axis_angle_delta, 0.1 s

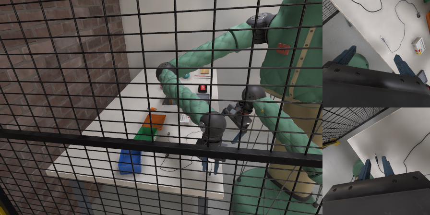R 647 90 33, 0 0 -100, 62 -79 0, 32. L 464 -28 74, 30 -31 -90, -5 -95 31, 110. Camera 1039 544 621, -37 -81 -47, -89 44 -7

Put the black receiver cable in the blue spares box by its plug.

right position: -0.1 -0.1 -0.2
left rotation: 0.98 -0.12 -0.14 0.1
